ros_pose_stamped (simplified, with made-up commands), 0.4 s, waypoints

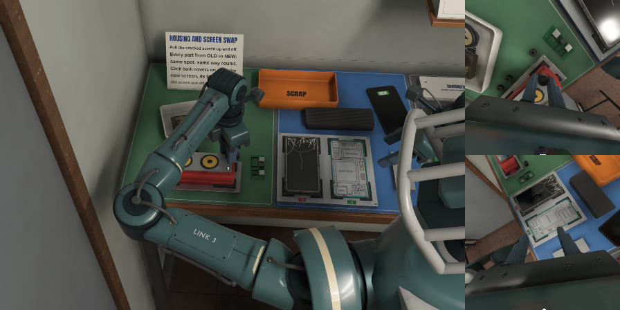R 349 -29 137, 30 51 -81, 86 -51 -1, 57. L 455 295 70, 1 0 -100, -95 -31 -1, 21. Base. Camera -308 417 1010, 62 -11 -77, -17 -98 0
right_pose: {position: {x: 0.3494, y: -0.0287, z: 0.1366}, orientation: {x: -0.827, y: -0.469, z: -0.268, w: 0.155}}
right_gripper: {position: 0.0570}
left_pose: {position: {x: 0.4553, y: 0.2951, z: 0.0696}, orientation: {x: -0.811, y: 0.586, z: -0.004, w: 0.003}}
left_gripper: {position: 0.0213}
base: {forward: 0.0000, left: 0.0000, turn_left: 0.000}

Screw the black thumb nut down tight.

right_pose: {position: {x: 0.3494, y: -0.0288, z: 0.1364}, orientation: {x: -0.828, y: -0.468, z: -0.268, w: 0.155}}
left_pose: {position: {x: 0.4552, y: 0.2953, z: 0.0701}, orientation: {x: -0.985, y: 0.171, z: -0.005, w: 0.001}}
